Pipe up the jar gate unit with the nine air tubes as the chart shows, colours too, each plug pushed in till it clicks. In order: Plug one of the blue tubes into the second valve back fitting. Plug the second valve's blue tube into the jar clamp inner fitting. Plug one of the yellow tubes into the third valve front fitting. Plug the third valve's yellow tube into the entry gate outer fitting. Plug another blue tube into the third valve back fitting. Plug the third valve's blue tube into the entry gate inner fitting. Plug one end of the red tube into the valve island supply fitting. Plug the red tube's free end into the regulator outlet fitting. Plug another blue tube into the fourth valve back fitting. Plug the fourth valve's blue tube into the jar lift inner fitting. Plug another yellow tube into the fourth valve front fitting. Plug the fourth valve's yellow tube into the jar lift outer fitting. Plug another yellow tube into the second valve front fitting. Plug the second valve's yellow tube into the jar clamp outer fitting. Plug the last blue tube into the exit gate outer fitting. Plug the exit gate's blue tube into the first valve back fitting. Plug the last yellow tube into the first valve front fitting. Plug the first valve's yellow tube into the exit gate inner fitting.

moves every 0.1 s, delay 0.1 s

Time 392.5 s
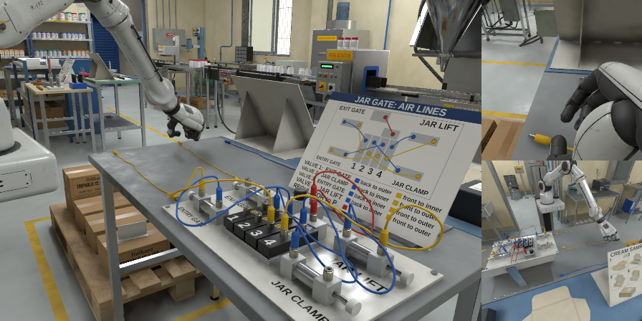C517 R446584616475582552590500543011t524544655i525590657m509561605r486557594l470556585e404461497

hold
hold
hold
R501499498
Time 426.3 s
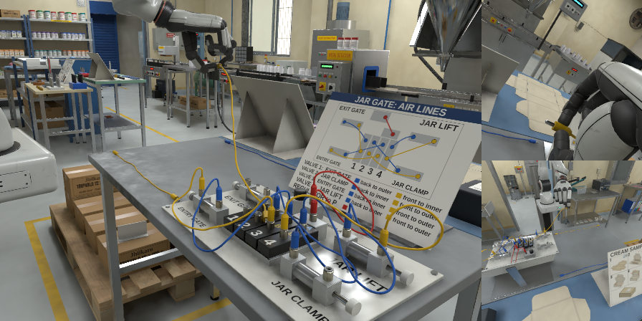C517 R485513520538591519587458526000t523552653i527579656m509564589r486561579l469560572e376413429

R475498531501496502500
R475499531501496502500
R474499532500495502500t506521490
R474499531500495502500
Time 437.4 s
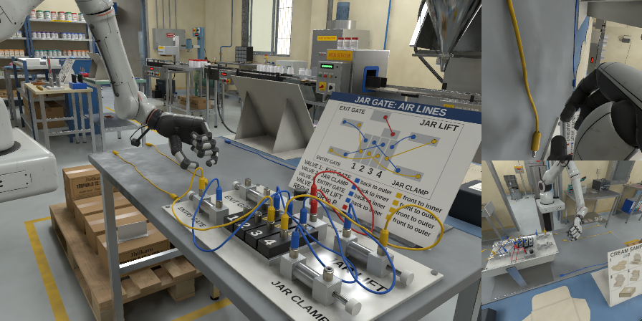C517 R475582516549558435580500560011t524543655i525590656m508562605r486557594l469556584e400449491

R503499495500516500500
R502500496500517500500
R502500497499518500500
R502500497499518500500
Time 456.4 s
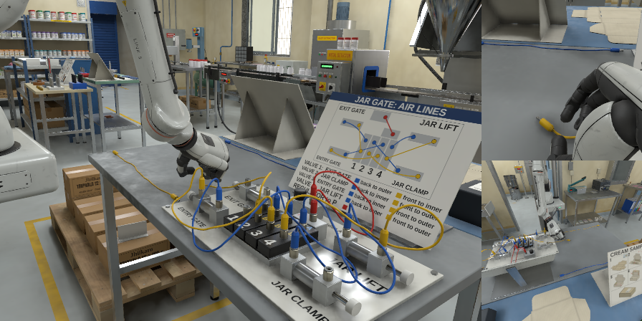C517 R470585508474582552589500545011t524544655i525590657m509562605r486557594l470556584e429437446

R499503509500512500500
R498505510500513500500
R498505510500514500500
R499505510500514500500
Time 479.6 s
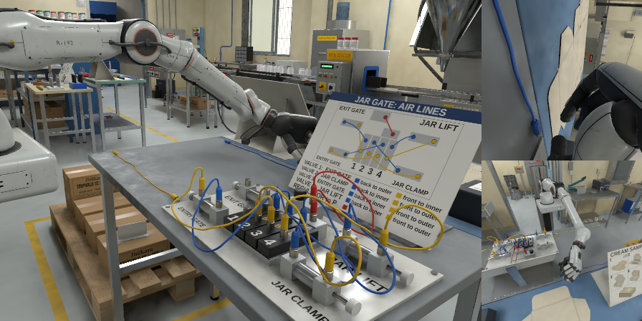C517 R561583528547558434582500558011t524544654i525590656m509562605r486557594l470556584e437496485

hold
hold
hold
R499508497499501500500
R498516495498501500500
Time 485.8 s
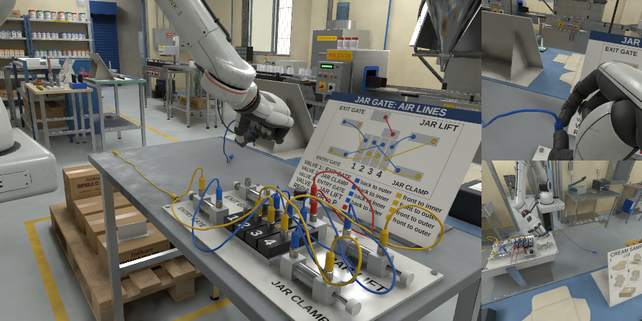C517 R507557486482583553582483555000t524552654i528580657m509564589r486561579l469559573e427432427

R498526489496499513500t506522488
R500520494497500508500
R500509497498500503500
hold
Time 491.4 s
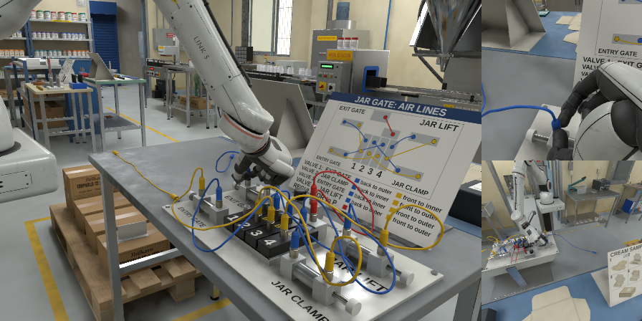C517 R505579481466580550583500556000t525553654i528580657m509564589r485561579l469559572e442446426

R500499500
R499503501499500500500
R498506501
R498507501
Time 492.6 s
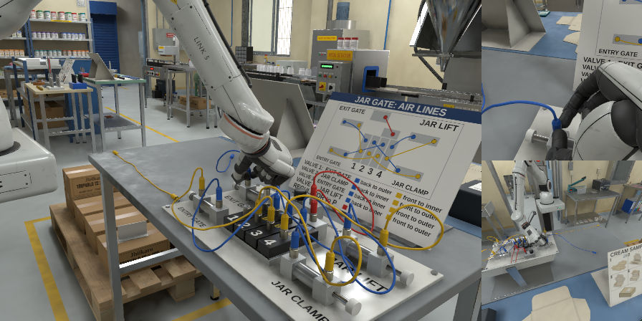C517 R505579481467580550583500556000t527552654i526579656m509564589r485561579l469559572e442446426

R499499500t500498500i500502500l500500499
R500496498t500497500i500503500l501500499
R501492496501500500500t500497500i500503500
R503484493t499493500i499508500m500499506r500497504l500500503
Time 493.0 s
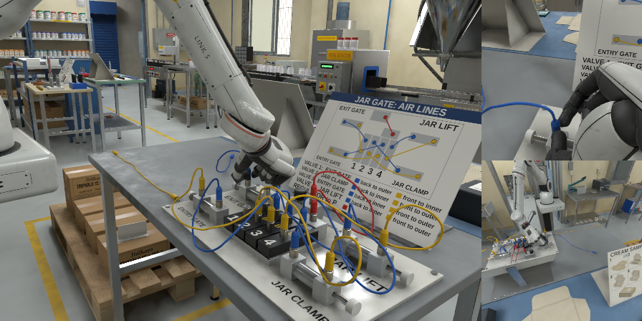C517 R506578480467580550583500556002t527549654i526582656m509564589r485561579l468559572e442446426

R504474491500501499500t499495500m500499508r500498504l501498504
R503462493502506496500t499497500i499505500m500499508r500497509l501497508
R500453497504511493500t499499500m500500509r500500506l501498504
R496453509506512492500m500499508r500499504l502497505
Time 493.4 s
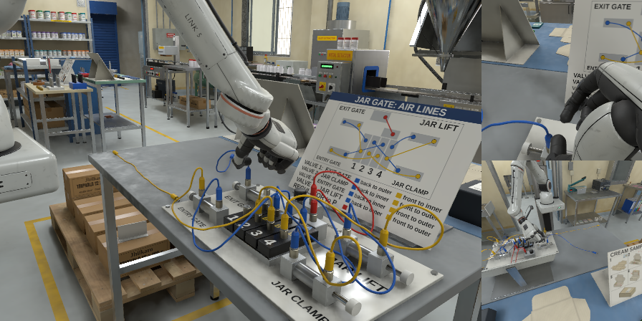C517 R508565478473580554586495550011t525544654i525589656m509562598r486558587l469557578e436440424

R492461523506511493500m500500503r500500503l502498504
R490475537505510494500m500500503r500500503
R488487547505509495500r500500503l500500502
R488497549504509497500r500500502l500501502
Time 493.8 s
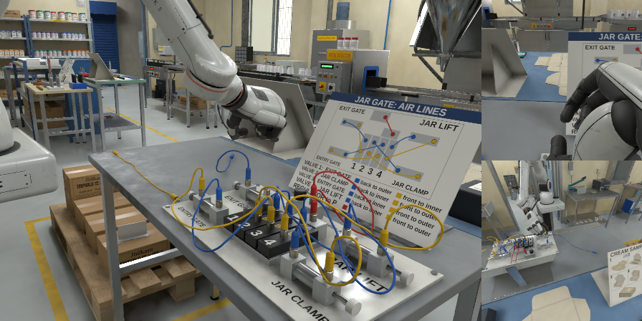C517 R506550490492578563592482534011t525543654i525589656m509562604r486558591l470554583e422428428

R489501547503509498500r500499502
R489503545502508498500
R489504544501508498500
R489503544500508499500
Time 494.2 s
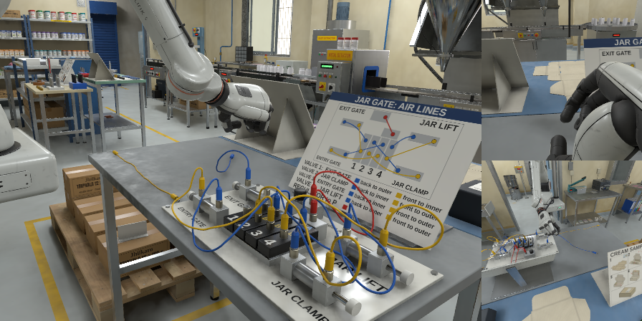C517 R503551510503576565595478521011t525543654i525589656m509562605r486557594l470555584e418426438

R489503544499508500500
R490504544499508500500
R489505544499508500500
R489507545499508501500
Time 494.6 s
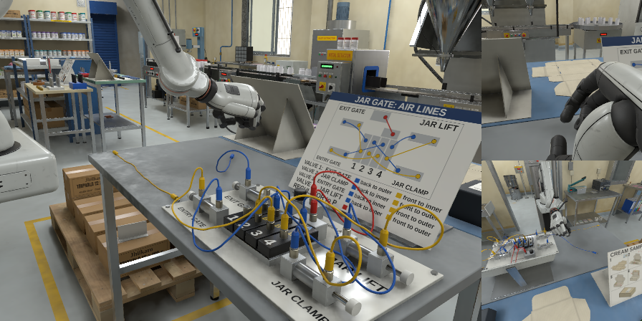C517 R500552529511577563597478510011t525543654i525589656m509562605r486557594l470555584e414427449

R490510544499508503500
R491516543499508505500
R491522543499508506500
R491529539499508507500
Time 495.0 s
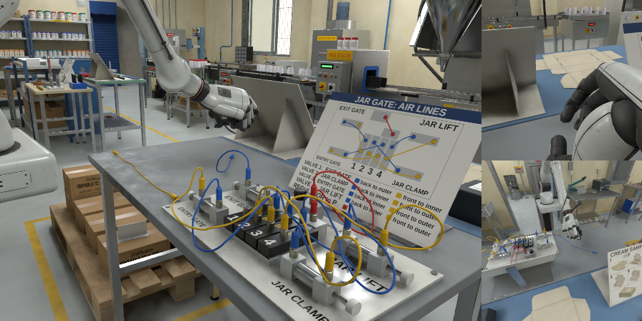C517 R497559549513578561599484498011t525543654i525589656m509562605r486557594l470555584e412432462

R492535536499508508500
R493539531499507508500
R494541527499506507500
R496535521499504505500
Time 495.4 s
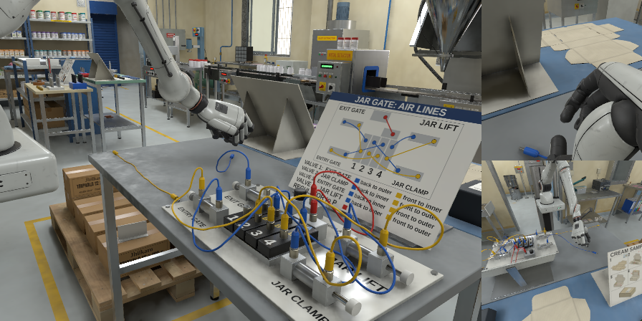C517 R494575564510581558599497487011t525543654i525589656m509562605r486557594l470555584e415443476

R498526515499502503500
R499513507500501501500
hold
hold
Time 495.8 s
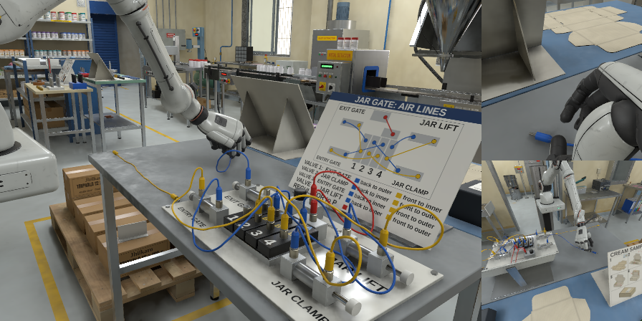C517 R493585570508582557599501484011t525543654i525589656m509562605r486557594l470555584e416452484

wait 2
R501499498
hold
R501499498
hold
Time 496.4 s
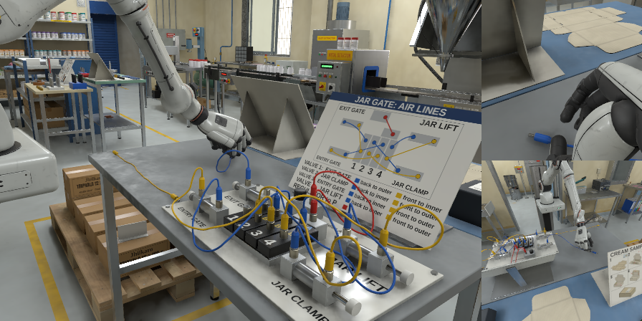C517 R493585569509582557599500484011t525543654i525589656m509562605r486557594l470555584e417452484

hold
hold
R500508514499500500500
R501517527
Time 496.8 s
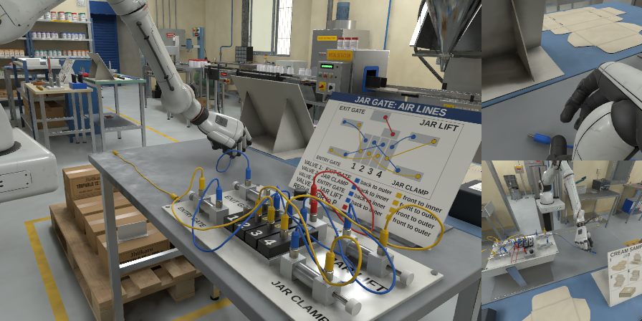C517 R494585570509582557599500484011t525543654i525589656m509562605r486557594l470555584e417452484

R500520523499500499500
R500515511
R499509502
R499507499
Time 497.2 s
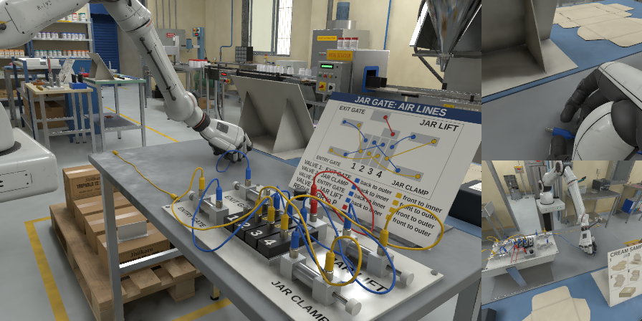C517 R494593578509583556599500484011t525543654i525589656m509562605r486557594l470555584e418461490

R500504499
R501502499
R500501499
hold
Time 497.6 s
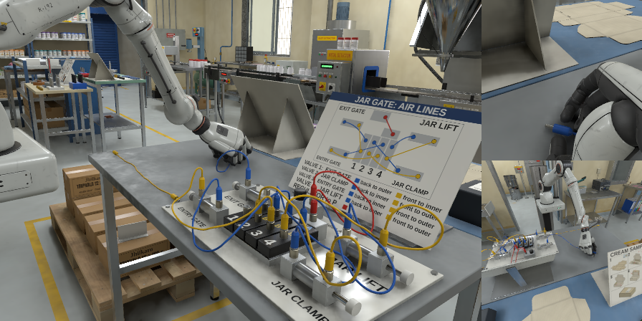C517 R494595578509582556599499484011t525543654i525589656m509562605r486557594l470555584e418463491

hold
Rt499505500i500495500
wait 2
Rt500502501i501495501
Ri501495500
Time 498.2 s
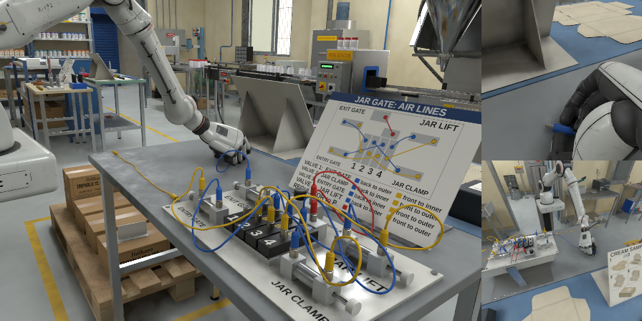C517 R494595578509582556599500484004t525548654i525585656m509562605r486557594l470555584e418463491

Rt499502501i500495500
Rt499503500i500495500
R500500499t499504500i500499500
Rt500507496i501492495m500500498r500500498l500501499
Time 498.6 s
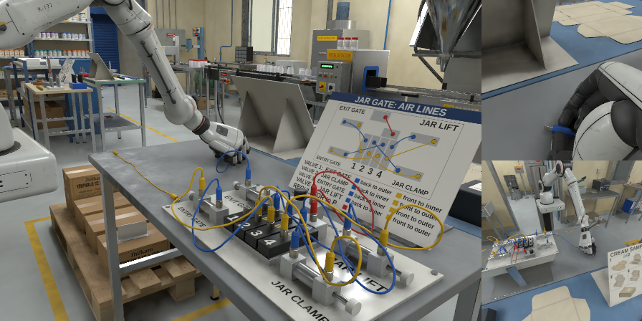C517 R494595578509582556599500484000t525549655i526580657m509562605r486557594l470555584e418463491

Rt501515492i503485490m500500495r500500496l501501497
Rt503521488i505478486r500500496l501501496
Rt502518491i504482490m500500495r500500496l501501496
R500497498m500500496r500500496l501501496
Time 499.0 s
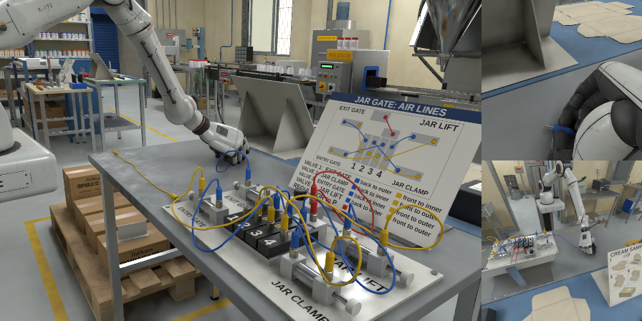C517 R494595578509582556599500484000t525551654i526579656m509562601r486557590l470556581e418463491

R500492496t501514493i503486492m500500496r500501496l501501497
R501482493499500500500t501510495i502490494m500500496r500501496l500501497
R502469490498500500500t501508496i502492496m500500496r500501496l500501497
R502462487496500501500t501509495i502491495m500500496r500501496l500501497
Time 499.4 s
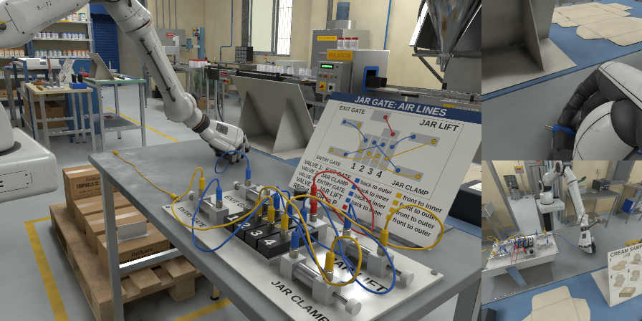C517 R494591577509583555599499484000t525551654i526578656m509562596r486558585l470558577e417460489

R502460485495500501500m500500496r500501496l500501497
R502461485494499501500t501512494i501489493m500501497r499501497
R502464485493499502500t502514493i502487492m500502498r499502498l500501498
R502466484493500502500t502517492i503485491m500502498
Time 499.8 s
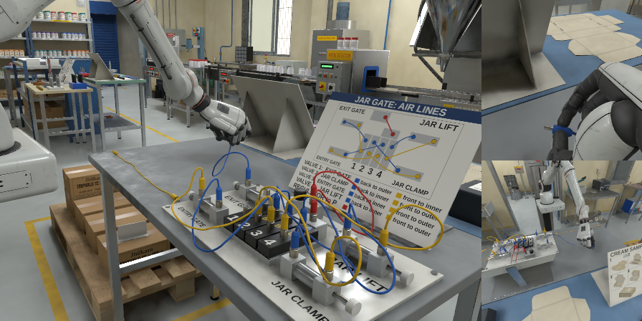C517 R495575571509586550599499484000t525551654i526578656m509562591r486559580l469559573e414448482

R502467482492500501500t503519490i504483489r500502499
R503466481491499501500t503521489i504481488
R503464478491499502500
R504463473489500502500t503523489i505479488
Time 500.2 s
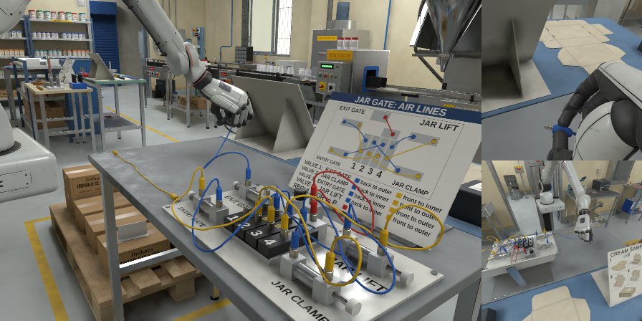C517 R496561563507591540599499485000t525551654i526578656m509564589r486561579l469560572e410438474

R504460469487500502500t503523488
R504459467486499503500
R505459464485499503500
R505461462484500503500
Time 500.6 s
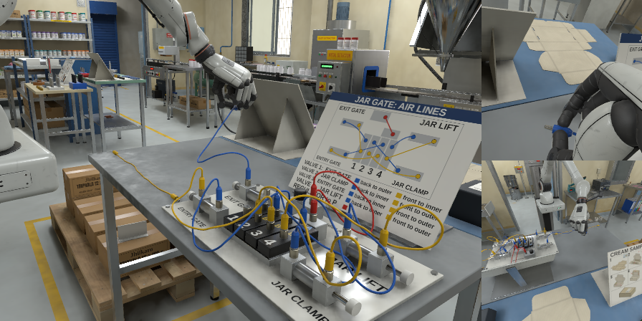C517 R497545549505597524599499485000t525552654i526578657m509564589r486561579l469560572e405430466

R505464461484500502500
R507468458484499502500
R508474455484499503500
R509481453483500503500
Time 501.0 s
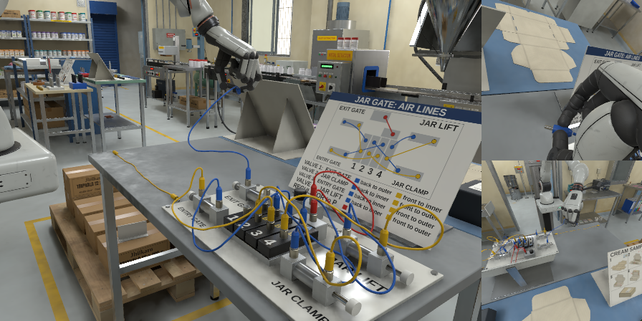C517 R499530531502600502599499485000t525552654i526578657m509564589r486561579l469560572e402425458

R509487450483500503500
R509494450483500503500
R510499448483500502500
R510503448483500502500
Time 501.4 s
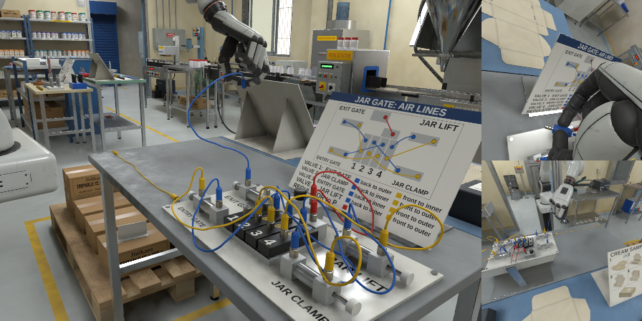C517 R503524509497598478599500486000t525552654i526578657m509564589r486561579l469560572e402423454

R510504447483500502500
R510504448484500502500
R510505449484500502500
R510507448484500501500
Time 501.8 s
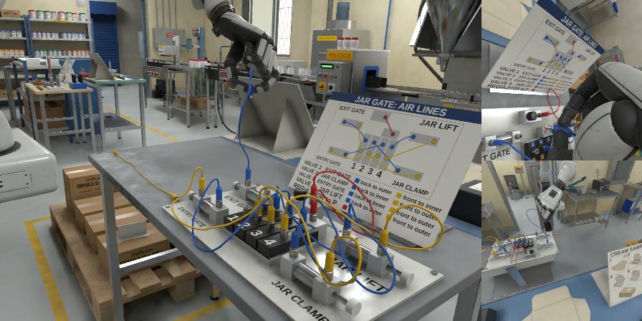C517 R507525485493590456599500486000t525552654i526578657m509564589r486561579l469560572e405423452

R509512450485500501500
R509519451486500501500
R509527456486500501500
R507537461487500501500
